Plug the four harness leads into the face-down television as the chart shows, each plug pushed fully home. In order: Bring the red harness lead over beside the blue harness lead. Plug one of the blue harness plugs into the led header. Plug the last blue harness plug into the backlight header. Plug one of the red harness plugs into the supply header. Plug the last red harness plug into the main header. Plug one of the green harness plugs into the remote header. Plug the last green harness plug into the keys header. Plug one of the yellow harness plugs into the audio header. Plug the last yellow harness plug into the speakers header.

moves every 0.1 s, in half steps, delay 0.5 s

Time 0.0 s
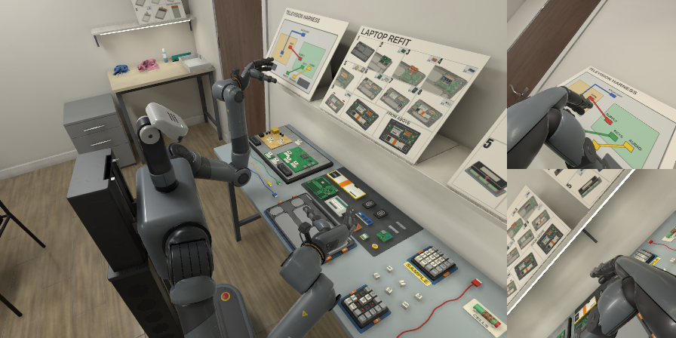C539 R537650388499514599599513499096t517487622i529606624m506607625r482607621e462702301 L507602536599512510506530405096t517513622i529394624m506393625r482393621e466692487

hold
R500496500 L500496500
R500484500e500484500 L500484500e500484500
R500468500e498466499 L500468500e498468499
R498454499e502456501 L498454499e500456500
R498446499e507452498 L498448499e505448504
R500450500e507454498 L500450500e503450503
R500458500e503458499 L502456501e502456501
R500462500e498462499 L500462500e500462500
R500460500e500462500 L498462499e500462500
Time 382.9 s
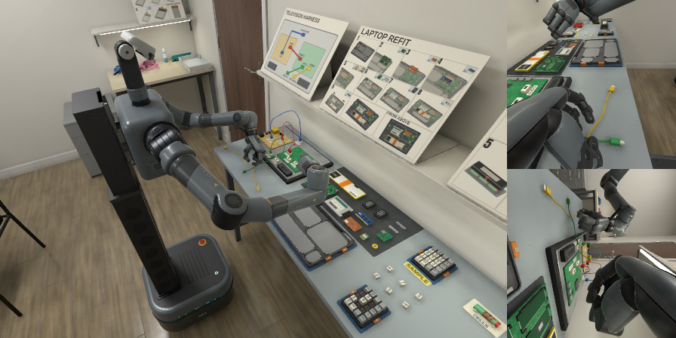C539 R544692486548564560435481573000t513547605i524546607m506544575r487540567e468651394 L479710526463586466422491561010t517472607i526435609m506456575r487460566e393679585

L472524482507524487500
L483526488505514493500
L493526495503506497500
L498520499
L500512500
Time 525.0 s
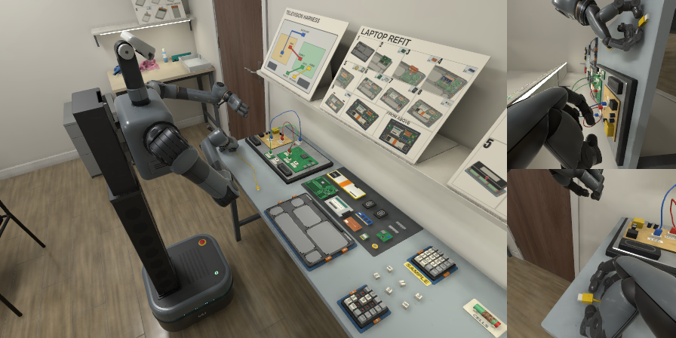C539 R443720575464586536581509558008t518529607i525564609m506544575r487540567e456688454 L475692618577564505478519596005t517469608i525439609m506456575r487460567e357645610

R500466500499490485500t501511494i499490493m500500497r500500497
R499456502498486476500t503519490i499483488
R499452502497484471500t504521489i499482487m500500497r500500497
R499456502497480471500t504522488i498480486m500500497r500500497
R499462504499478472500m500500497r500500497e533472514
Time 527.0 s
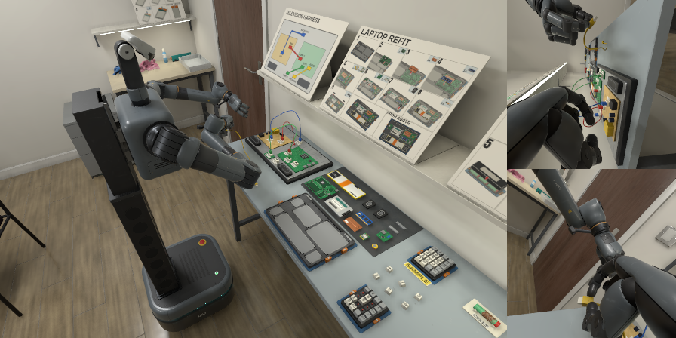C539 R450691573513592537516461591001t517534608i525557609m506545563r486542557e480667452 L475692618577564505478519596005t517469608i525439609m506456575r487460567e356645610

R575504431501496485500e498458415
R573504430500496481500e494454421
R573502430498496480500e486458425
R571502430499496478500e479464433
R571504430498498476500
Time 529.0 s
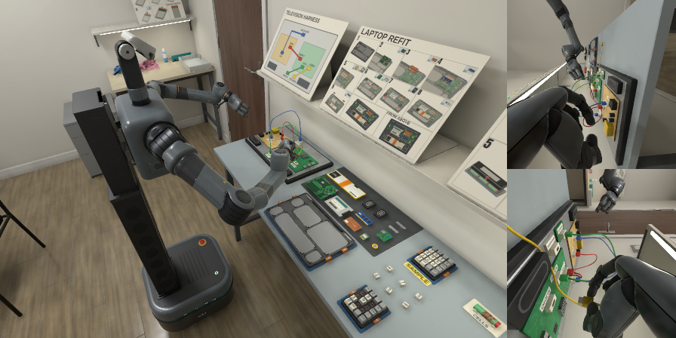C539 R530696525568556547460475588000t516534607i525557609m506545563r486542557e472656402 L475692618577564505478519596005t517469608i525439609m506456575r487460567e356645610

Rt505522488i498479484
R500502500
R500510500501500498500
R499520502501500496500
R499526502501500496500
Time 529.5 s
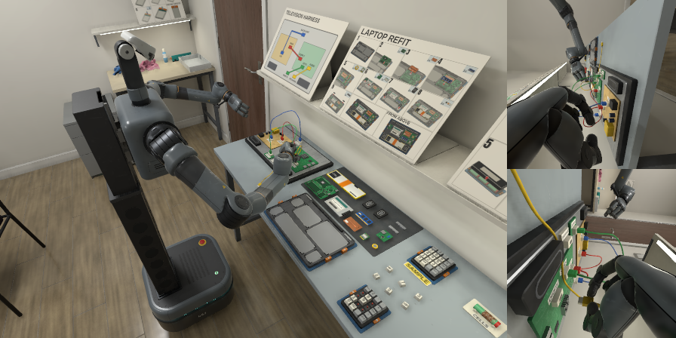C539 R532699526570551550454479586000t516534607i525557609m506545563r486542557e470664406 L475692618577564505478519596005t517469608i525439609m506456575r487460567e357645610

R500526500501500496500
R500520500
R500516500
R499512502
R500512500
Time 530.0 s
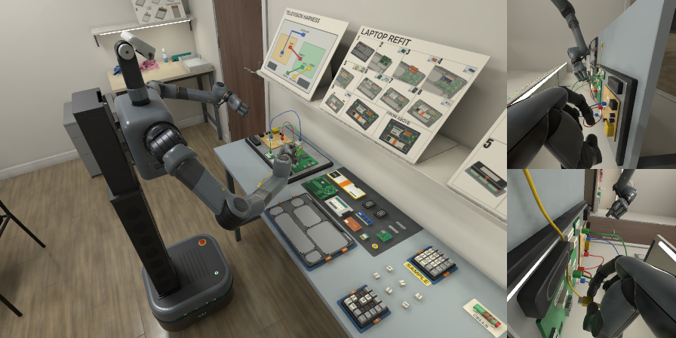C539 R532702526571549550454479586000t516534608i525557610m506545563r486542557e468666407 L475692618577564505478519596005t517469608i525439609m506456575r487460567e357645610

R500510500
R501510498
R501510498
hold
hold
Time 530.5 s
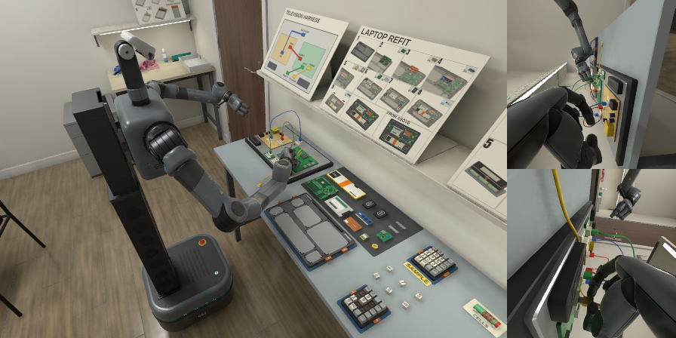C539 R532706526572548551453479586000t516534608i525557610m506545563r486542557e465672409 L475692618577564505478519596005t517469608i525439609m506456575r487460567e357645610

R501514498t507521487
R501518498
R501518498
hold
hold
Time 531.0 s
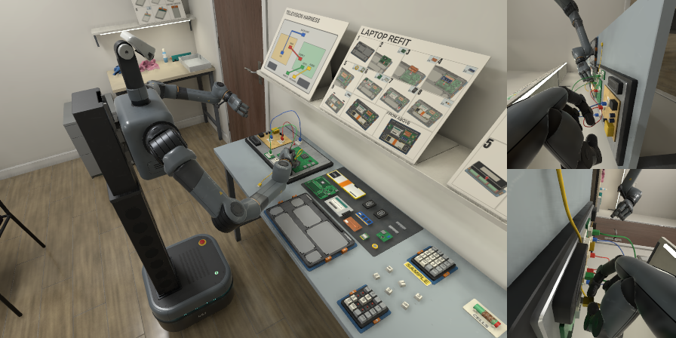C539 R532707526572547551453479586000t515534608i525557610m506545563r486542557e465673409 L475691618577563505478519596005t517469608i525439609m506456575r487460567e357645610

hold
hold
hold
R500510500
hold
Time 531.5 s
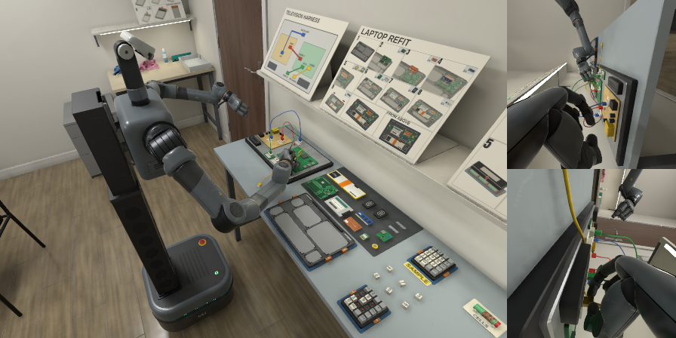C539 R532708526572547551453479586000t515534608i525557610m506545563r486542557e464674410 L475691618577563505478519596005t517469608i525439609m506456575r487460567e357645610

hold
Rt504511494i499488492
Rt500499500i500499500
Ri500501500
Rt500498500i500502500
Rt500497500i500503500
Rt500497500i500504500
R500502500i500504501
Ri500504501
R500500500
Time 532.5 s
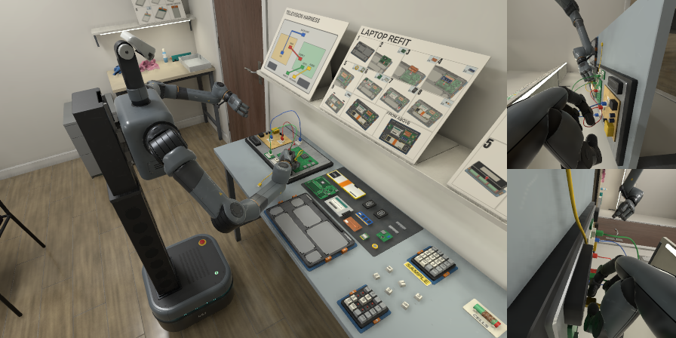C539 R532709526572548551453479586001t515533608i525557609m506545563r486542557e464674410 L475692618577564505478519596005t517469608i525439609m506456575r487460567e357645610

R500494500i500503501
R500486500
R502480501t501501500m500499503r500499503
R502480501499504504500t502501500i500499499m500500506r500499505
R504482501495510507500m500500506r500499505
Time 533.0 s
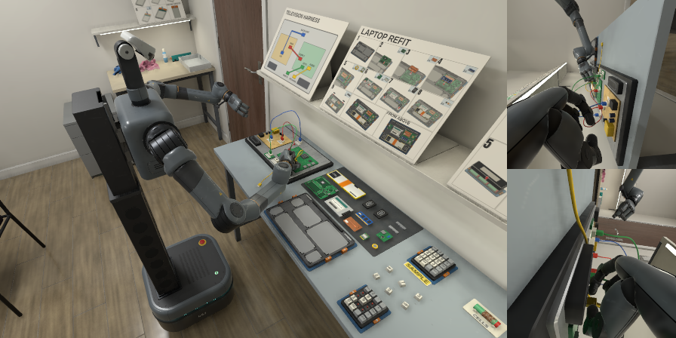C539 R532709526572548551453479586006t515530607i525561609m506545563r486542557e464674410 L475691618577564505478519596005t517469608i525439609m506456575r487460567e357645610

R506486500495514509500i500498499m500500506r500499506
R506492500494514511500m500500505r500499505
R504496499495510507500m500500504
Rr500500502
hold
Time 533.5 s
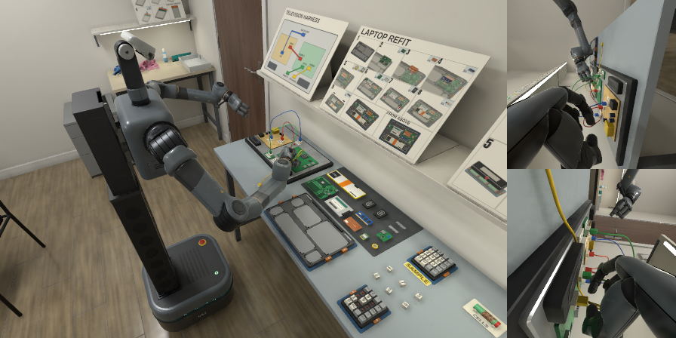C539 R532705526572550548456479587006t516531607i525563609m506544568r487541560e466670408 L475692618577564505478519596005t517469608i525439609m506456575r487460567e356645610

R500498500m500500501
hold
Ri500501500 L499500491499498502500t500504500i500497500
L497498478497496503500
L495496460492488504500t500503500i500497500
L493496440488478504500
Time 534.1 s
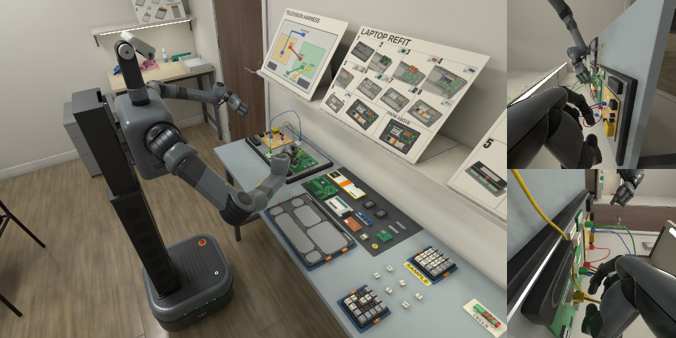C539 R533704526573556540465480591005t517531607i525561609m506544574r487540567e472662407 L475692618577564505478519596005t517469608i525439609m506456575r487460567e356645610

R491486495 L492498427486472504500
R481464489499498502500 L492496427485470501500
R470444477499494502500 L492496427484470498500
R461434461499486504500 L491498429482470496500
R475442438499480504500 L491498429480470495500
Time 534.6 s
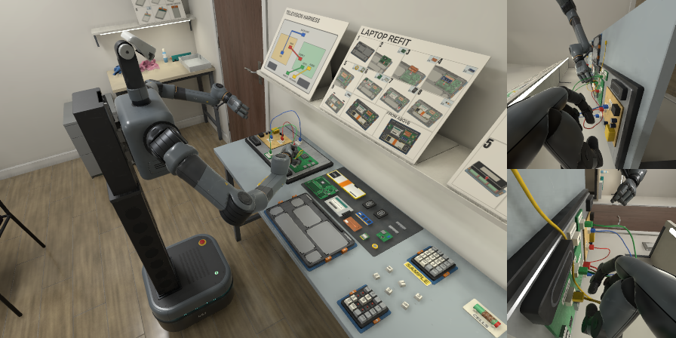C539 R534704526573556540465480591005t517531607i525562609m506544575r487540567e472662407 L475691612575566507471522593010t517472607i526436609m506456575r487460567e354644610

R508464418503476503500 L491498429480470495500
R535488406506476502500 L493498428479470495500
R553506404504478501500 L498498427478472497500
R561514411497480503500e495500496 L501500424475476498500
R564514419490478505500e518486510 L503502418472478501500
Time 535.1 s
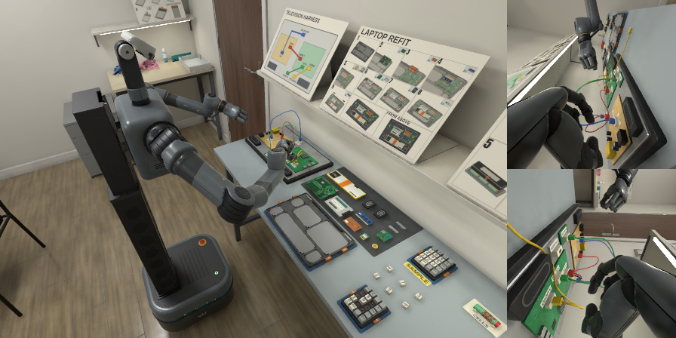C539 R526690517568557546457480588005t517531607i525562609m506544575r487540567e471647396 L472691591571568519444538574010t517472607i526435609m506456575r487460567e340647605

R554510432487480506500 L506502415471482505500e524548481
R539506450490486505500 L511502413471490511500e541532497
R521504471494492504500 L517504415471498517500e557518512
R508502490 L521506423473504522500e569502522
R503500499 L522506431474508525500e577488529
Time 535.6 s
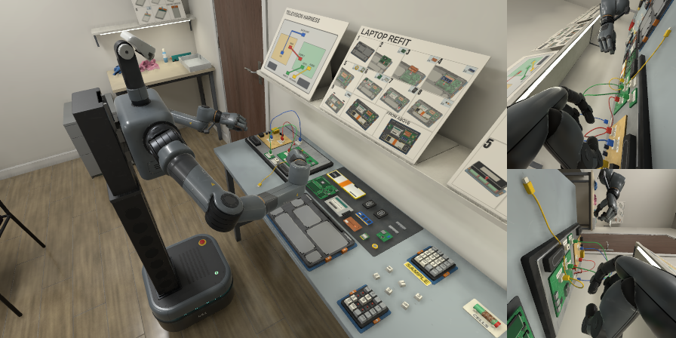C539 R537690495556559558441478578005t517531607i525562609m506544575r487540567e465647390 L471690572568571521431552550010t517472607i526435609m506456575r487460567e337660598

L524506438478510526500
L525508445482512528500
L529508449483514530500
L532508452485514531500
L535510455486514529500
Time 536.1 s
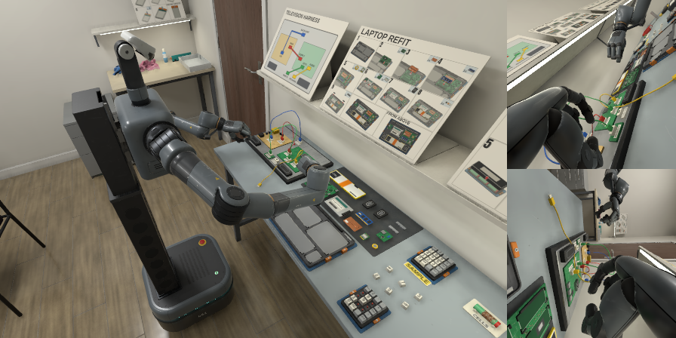C539 R544692486548564560434481573005t517531607i525562609m506544575r487540567e470644393 L475692548555583503420551532010t517472607i526435609m506456575r487460567e350668598

L537512456485514531500
L537512456487514531500
L539512456489512532500
L539514454489510532500
L539518450486508533500
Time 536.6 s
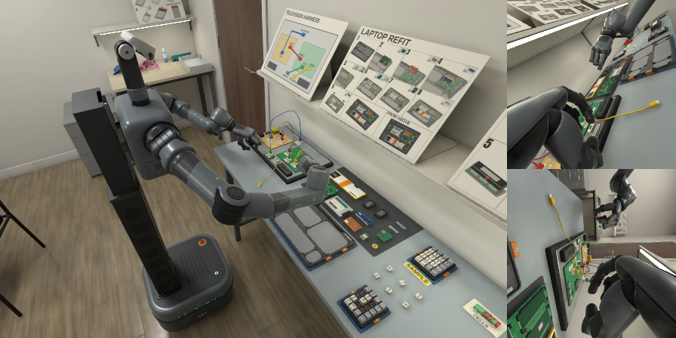C539 R544692486548564560435481573005t517531607i525562609m506544575r487540567e470644393 L483695533529594484412533534010t517472607i526435609m506456575r487460567e373662604

L538524446486504533500
L527532446487498531500
L512542449486490527500
L499542460486488521500e518522472
L493532476491490514500
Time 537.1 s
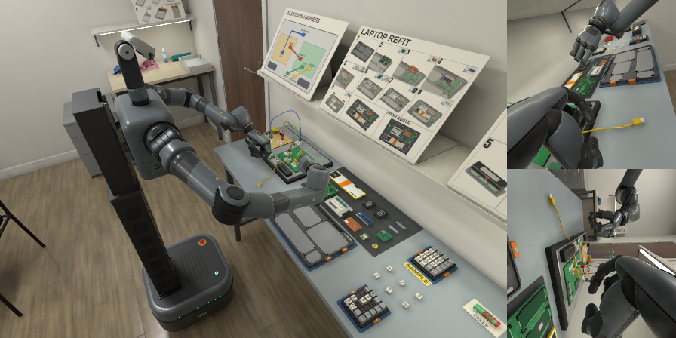C539 R544692486548564560435481573005t517531607i525562609m506544575r487540567e470644393 L493700518494595469410508543010t517472607i526435609m506456575r487460567e403653599

L493520491495494507500
hold
hold
hold
hold
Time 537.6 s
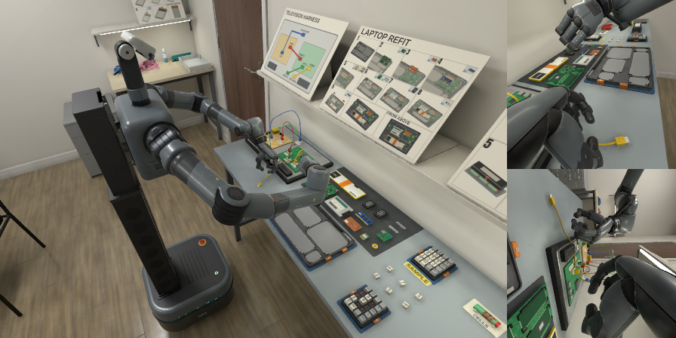C539 R544692486548564560435481573005t517531607i525562609m506544575r487540567e470644393 L496709506475587458408492538010t517472607i526435609m506456575r487460567e413657590

L493504491
L486512480
L476518471
L473524467500502500500
L479528476
L488528487
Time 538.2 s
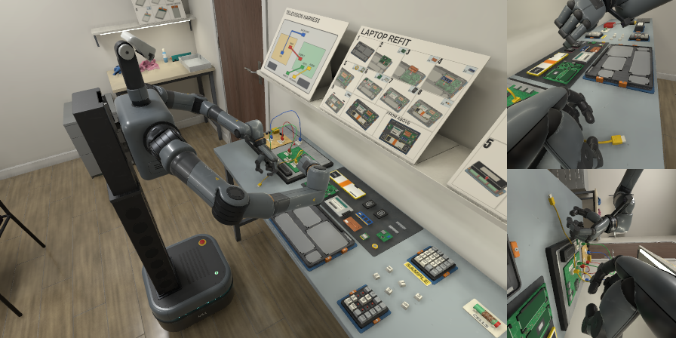C539 R544692486548564560435481573005t517531607i525562609m506544575r487540567e470644393 L495711505474586456407491536010t517472607i526435609m506456575r487460567e413658590

L494524494
L499516497
L500510500
L499506502
L499506502
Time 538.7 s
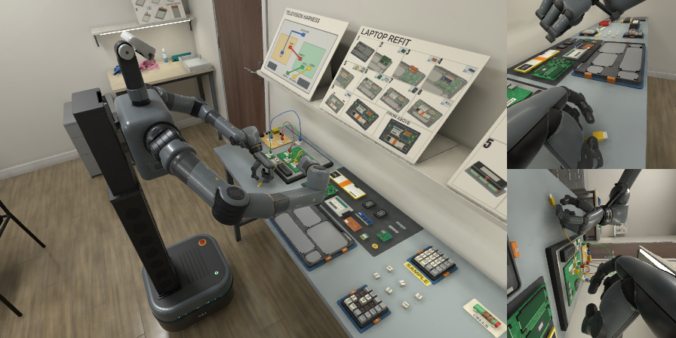C539 R544692486548564560435481573005t517531607i525562609m506544575r487540567e470644393 L489717498474586456408491537010t517472607i526435609m506456575r487460567e411663587

hold
hold
L499502502t500495500i500505500
hold
L499500502i500505500
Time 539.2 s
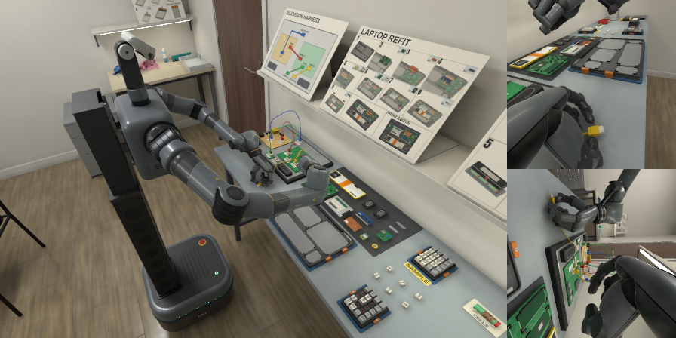C539 R544692486548564560435481573005t517531607i525562609m506544575r487540567e470644393 L489720497474586456408491537010t517472607i526435609m506456575r487460567e411664587

Li500505500
L500498500i500505500
L500492500500500500500t501499499i500504498
L501474503504502495500t502489495i499512493m500500497r500500498
L504458508511506487500t503483492i499516490r500500497
L504450512515508480500t501488495i499511493m500500497r500500497
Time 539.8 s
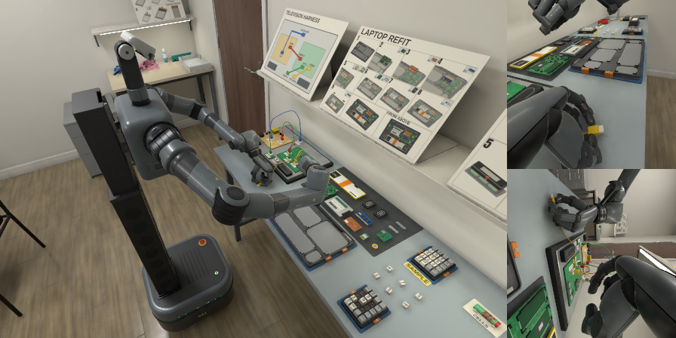C539 R544692486548564560435481573005t517531607i525562609m506544575r487540567e470644393 L489720497474586457408491537003t517468608i525440609m506456575r487460567e411664587

L503450516519510475500t501490495i499510494m500500497r500500497
L502458524523510472500m500500497r500500497
L500468530523508472500m500500497r500500497
L499476534522508474500
L496478535524508474500t502490496m500500497r500500497e484482522
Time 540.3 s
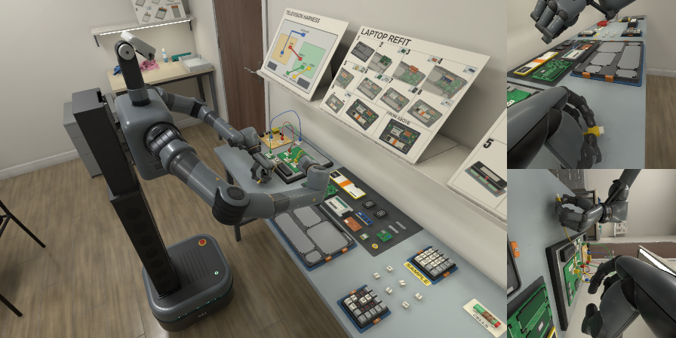C539 R544692486548564560435481573005t517531607i525562609m506544575r487540567e470644393 L490714499479590462408495539001t517467607i525444609m506456572r487459564e411661589

L496478535524506473500e482484521
L497480533524506474500
L496482535524508474500t502489495i499511493m500500497r500499498
L498480535524510474500t502490496i499510494
L496480535522510474500m500499498r500499499
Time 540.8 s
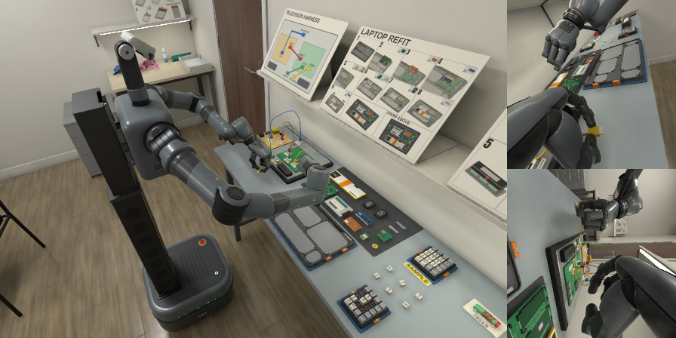C539 R544692486548564560435481573005t517531607i525562609m506544575r487540567e470644393 L491705506499598481412508546001t517467607i525444609m506456568r487459561e408657594

L496482535522510474500r500498499
L498484535524512474500t502489495i499511493
L503486533524512474500t502490495i499510494
L511488529522512474500
L523492525522512474500
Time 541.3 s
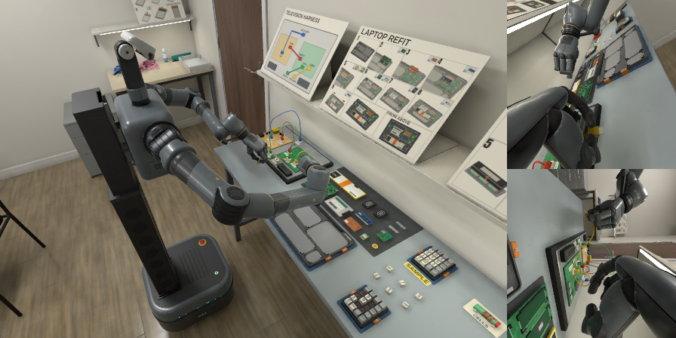C539 R544692486548564560435481573005t517531607i525562609m506544575r487540567e470644393 L491699517524597503419518556001t517467607i525444609m506456564r487459557e403654599

L534496523522514474500t502490496
L545500518521514476500t502489495i499511493
L554504515522514474500t503486494i499513492
L557508514520514473500t503484492i499515490
L547518512520512473500t504482491i499517489e503534480
